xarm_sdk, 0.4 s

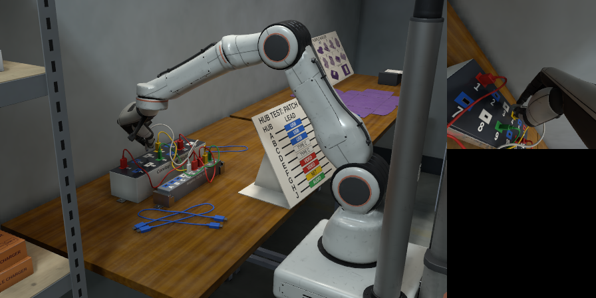R 791 -93 1011, 7 -58 -81, 99 -4 12, 0, tips 21 53 176, 23 78 178, 9 64 90, -14 61 79, -31 59 72. Base. Camera -224 1035 1560, 50 -79 -36, -84 -54 1
arm.set_servo_cartesian([791.1, -93.5, 1011.1, 171.9, 35.1, 83.2])
arm.set_gripper_position(0)
arm.move_thumb(21.2, 53.3, 175.8)
arm.move_index(23.2, 77.6, 177.6)
arm.move_middle(9.3, 64.0, 89.5)
arm.move_ring(-14.3, 60.8, 79.3)
arm.move_little(-31.1, 59.4, 72.4)
base.move(0.0, 0.0, 0.0)

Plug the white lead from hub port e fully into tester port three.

arm.set_servo_cartesian([790.7, -93.4, 1008.8, 173.3, 32.8, 85.1])
arm.move_thumb(25.3, 69.4, 170.7)
arm.move_index(26.0, 62.1, 171.7)
arm.move_middle(9.2, 63.9, 89.3)
arm.move_ring(-14.9, 60.8, 79.3)
arm.move_little(-30.5, 59.3, 72.5)
base.move(0.2, -0.1, 0.0)
